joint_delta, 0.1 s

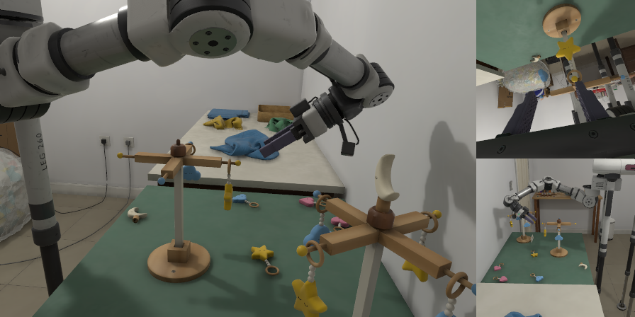R joints 10 111 -116 75 -20 106 54, 629 235 279, -80 -3 -60, 3 -100 1, 58. Torso joints 672. Base. Camera 709 -412 456, -21 93 -30, 97 23 5

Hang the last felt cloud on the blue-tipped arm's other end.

R503505504530516397577500 B500500500
